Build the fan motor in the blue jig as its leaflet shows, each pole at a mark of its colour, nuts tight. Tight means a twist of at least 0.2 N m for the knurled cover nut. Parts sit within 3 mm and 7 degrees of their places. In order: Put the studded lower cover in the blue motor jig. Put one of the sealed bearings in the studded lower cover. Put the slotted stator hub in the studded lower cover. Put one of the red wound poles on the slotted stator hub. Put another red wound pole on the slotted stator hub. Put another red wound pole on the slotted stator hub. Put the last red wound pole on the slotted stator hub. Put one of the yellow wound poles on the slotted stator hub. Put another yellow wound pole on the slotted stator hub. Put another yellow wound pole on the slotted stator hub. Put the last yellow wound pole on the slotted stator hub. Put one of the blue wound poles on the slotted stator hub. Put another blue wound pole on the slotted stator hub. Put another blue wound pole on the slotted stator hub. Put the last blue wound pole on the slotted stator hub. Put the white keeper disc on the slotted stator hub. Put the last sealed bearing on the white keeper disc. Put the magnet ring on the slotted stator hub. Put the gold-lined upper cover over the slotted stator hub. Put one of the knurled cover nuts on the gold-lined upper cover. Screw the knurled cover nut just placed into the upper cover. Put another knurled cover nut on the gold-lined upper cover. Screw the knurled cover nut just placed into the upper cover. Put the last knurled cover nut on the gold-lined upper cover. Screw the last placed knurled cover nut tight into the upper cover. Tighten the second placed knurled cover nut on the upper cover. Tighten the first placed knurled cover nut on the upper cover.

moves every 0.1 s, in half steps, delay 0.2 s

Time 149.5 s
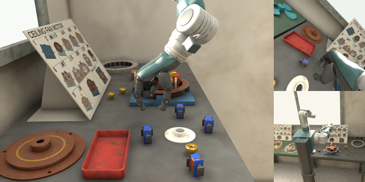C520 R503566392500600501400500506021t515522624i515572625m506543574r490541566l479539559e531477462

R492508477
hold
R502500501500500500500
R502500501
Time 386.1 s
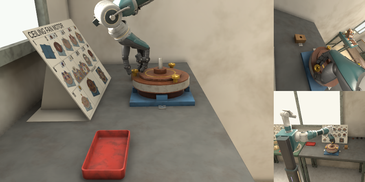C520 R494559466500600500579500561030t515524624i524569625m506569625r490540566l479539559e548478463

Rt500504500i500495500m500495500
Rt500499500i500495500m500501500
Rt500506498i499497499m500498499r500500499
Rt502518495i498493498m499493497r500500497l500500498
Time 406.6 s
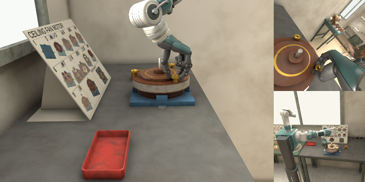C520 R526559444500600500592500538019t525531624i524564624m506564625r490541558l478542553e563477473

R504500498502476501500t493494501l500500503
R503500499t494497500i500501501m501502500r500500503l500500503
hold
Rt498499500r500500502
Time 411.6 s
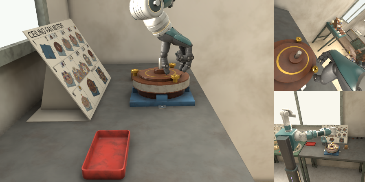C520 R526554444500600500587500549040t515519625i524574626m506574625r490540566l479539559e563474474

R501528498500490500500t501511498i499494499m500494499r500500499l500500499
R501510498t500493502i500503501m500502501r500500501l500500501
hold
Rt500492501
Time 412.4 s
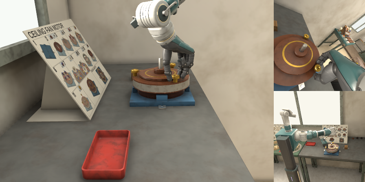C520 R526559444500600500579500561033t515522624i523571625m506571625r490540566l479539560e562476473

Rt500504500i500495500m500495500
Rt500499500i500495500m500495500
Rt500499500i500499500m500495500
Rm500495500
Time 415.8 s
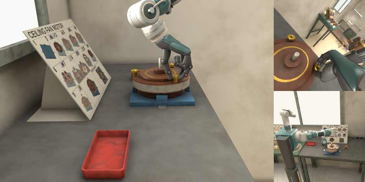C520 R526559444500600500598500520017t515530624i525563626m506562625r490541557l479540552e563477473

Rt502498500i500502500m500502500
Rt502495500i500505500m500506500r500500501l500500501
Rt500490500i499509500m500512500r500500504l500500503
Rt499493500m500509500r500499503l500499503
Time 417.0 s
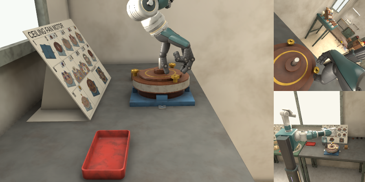C520 R526552448500600500599500515039t515520624i524574626m506574625r491540566l478539559e568474476

R508468583500536500500
R507488576502534501500
R507514576502536501500e515498506
R508536583501538498500
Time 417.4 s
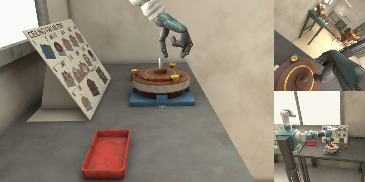C520 R528544464500600499600500491039t515520624i524574626m506574625r491540566l478539559e577472480

R509548577500532500500
R507550560502524501500
R506544534502516501500
R504538514
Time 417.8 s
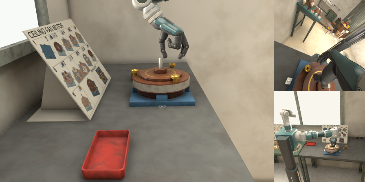C520 R529552480500600499595500468039t515520624i524574626m506574625r491540566l478539559e577474480

R501526503502502501500
hold
hold
hold
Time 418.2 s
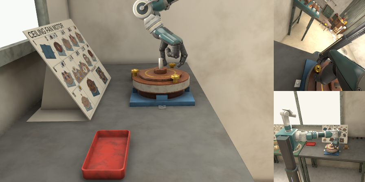C520 R529559484500600500593500462039t515520624i524574626m506574625r491540566l478539559e576476479

hold
R504498498t500502500i500496500m500498500
Rt500505500i500493500m500495500
Rt500505500m500495500
R502498497t500505500i500493499m500495500
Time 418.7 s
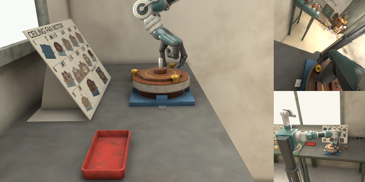C520 R529559484500600500593500462038t515520624i524573626m506574625r491540566l478539559e576476479

Rt500504500i500493499m500495500
Rt500504500i500494500m500495500
Rt500505500i500495500m500495500
R502498497500502500500t500505500i500501500m500495500
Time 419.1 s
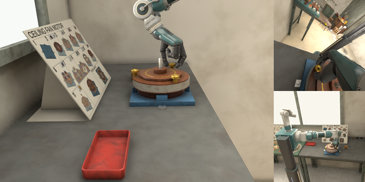C520 R529559484500600500593500462025t515526625i524564625m506567625r491540566l478539559e576476479

R502498497500514500500t500501500i500499500m500499500
R501498498500526500500t501513496i498492497m500494497r500501499l501500499
R501498498500534500500t502523491i498485495m499490495r500500497l501500497
R501498498500534500500t503525491i497485495m499489495
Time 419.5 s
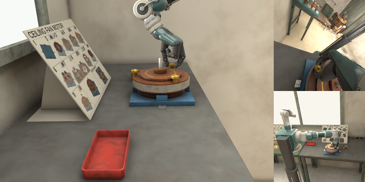C520 R529559483500600500590500456020t515528625i524563626m506563626r491540566l478539559e576476479

R502498497500522500500i497485495m500489495r500500497
Rt506527490i496484495m500487495r500500497l501500498
R502498497499502502500t508530488i497483494m500486494l501500498
R502498497t509534485i496481492m499484493r499500497l500500498
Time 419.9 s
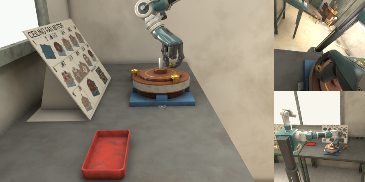C520 R529559484500600500580500441016t512531624i524561625m506562625r491540563l479539557e577476480

Rr499500497l500500498
Rt512533485l500500498
Rt516533485i497487495
Rt517533485
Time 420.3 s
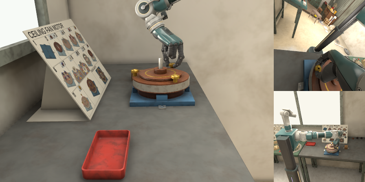C520 R529559484500600500580500440015t512531624i524560625m506562625r490540559l479539554e578476480

hold
Rt514532485i497484494m500486493
Ri496482494
hold
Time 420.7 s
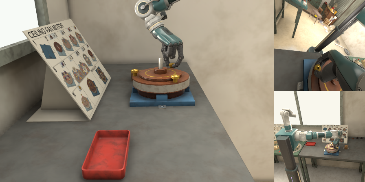C520 R528559483500600499580500441016t517531624i525563626m506560624r490539559l479539553e577476480

hold
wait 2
R506498501503526499500
R506498501503548499500
R508498502500538500500
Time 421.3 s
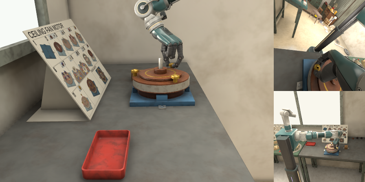C520 R528559483500600499580500440016t518531624i524563626m507560624r490539559l479539553e578476480

R508498502500518500500
hold
hold
Rt509525490i497487495m499490495
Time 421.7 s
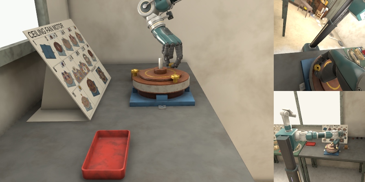C520 R528559483500600500566500425016t515531624i524562626m508561624r490539559l479539553e580476480

Rt503509498i499495499m500496499
Rt500499500i500501500m500501500
Rt501499500i500502500
Rt502499500i500502500m500502500
Rt502499500i500503500m500502500
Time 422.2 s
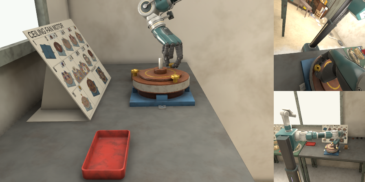C520 R529559483500600500565500424019t512528624i524563627m508562625r490539559l479539553e580476481

Rt503496500i500507500m500505500r500500501l500500501
Rt502490500i500511499m499512500r500500502l500500502
Rt501490500m499512500r500501505l500501504
Rt500494500m499507500l500500503
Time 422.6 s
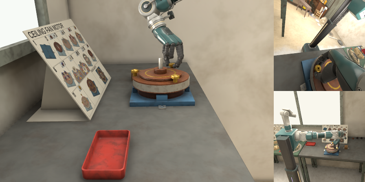C520 R529559484500600500565500424027t515525624i524568626m508566625r490539559l479540553e580476481

Rt500501500i499500500m499499500r500501503l500500503
R504486498t500497500i500504500m499503500r500500502
R511466497t500495500i500505500m500505500r500500502l500500502
R525442496r500500502
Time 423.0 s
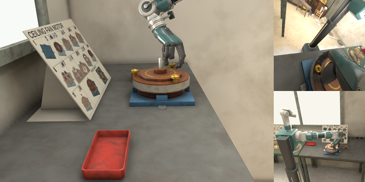C520 R529559483500600500565500424041t515519624i524575626m506575625r490540564l478540557e580476481

R544424495
R561412494t500499500
R573406493l501499501
R570414494
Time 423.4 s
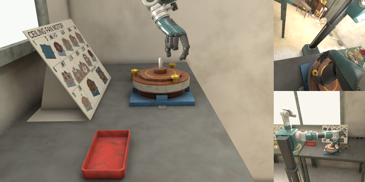C520 R534549483500600500565500424052t515513624i524580626m507580625r490540566l478540559e588472483

R561430494
R552456493
R548482493
R535496495
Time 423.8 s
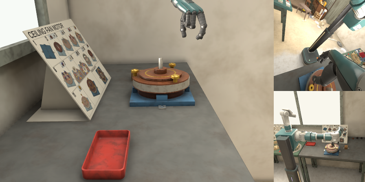C520 R549530482499600500565501424052t515513624i524580626m507580625r490540566l479539560e609468484

hold
hold
R501500498
hold
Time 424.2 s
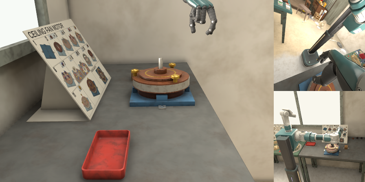C520 R555529482500600500565500424052t515513624i524580626m507580625r490540566l479539560e613467484

hold
hold
hold
hold
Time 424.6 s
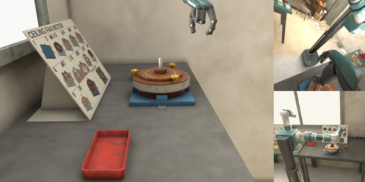C520 R555529482500600500565500424052t515513624i524580626m507580625r490540566l479539560e613467484

hold
hold
hold
hold
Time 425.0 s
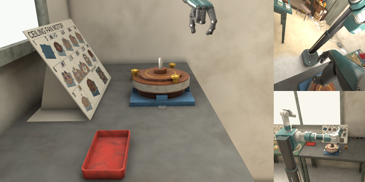C520 R555529482500600500565500424052t515513624i524580626m507580625r490540566l479539560e613467484

hold
hold
hold
hold
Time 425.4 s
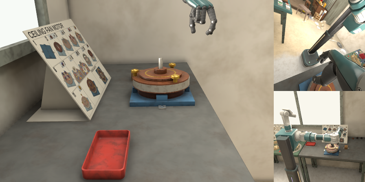C520 R555529482500600500565500424052t515513624i524580626m507580625r490540566l479539560e613467484

done
